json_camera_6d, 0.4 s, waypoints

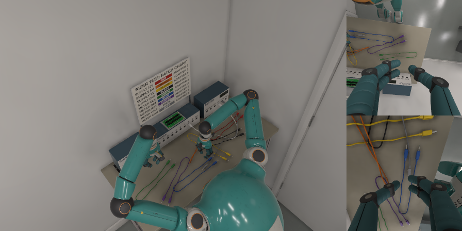R 183 227 1589, 5 69 72, 74 46 -49, 16, tips 0 -17 145, 12 16 147, -12 17 147. L -96 225 1277, 3 65 76, -73 53 -42, 16, tips 0 18 146, 12 -16 146, -12 -16 146. Base. Camera 2305, -8 -67 -74
{"right": {"position": [0.183, 0.227, 1.589], "rotation": [0.674, -0.560, 0.482, 0.737, 0.462, -0.494], "gripper": 0.016, "thumb": [0.000, -0.017, 0.145], "index": [0.012, 0.016, 0.147], "middle": [-0.012, 0.017, 0.147]}, "left": {"position": [-0.096, 0.225, 1.277], "rotation": [0.682, 0.541, -0.492, -0.731, 0.535, -0.424], "gripper": 0.016, "thumb": [0.000, 0.018, 0.146], "index": [0.012, -0.016, 0.146], "middle": [-0.012, -0.016, 0.146]}, "base": [0.000, 0.000, 0.000]}

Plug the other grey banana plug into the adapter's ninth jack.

{"right": {"position": [0.182, 0.227, 1.590], "rotation": [0.674, -0.560, 0.482, 0.737, 0.461, -0.495], "gripper": 0.016, "thumb": [0.000, -0.018, 0.146], "index": [0.012, 0.016, 0.146], "middle": [-0.012, 0.017, 0.147]}, "left": {"position": [-0.096, 0.225, 1.278], "rotation": [0.682, 0.541, -0.492, -0.731, 0.535, -0.424], "gripper": 0.016, "thumb": [0.000, 0.017, 0.145], "index": [0.012, -0.016, 0.147], "middle": [-0.012, -0.016, 0.147]}, "base": [-0.001, 0.032, -0.086]}
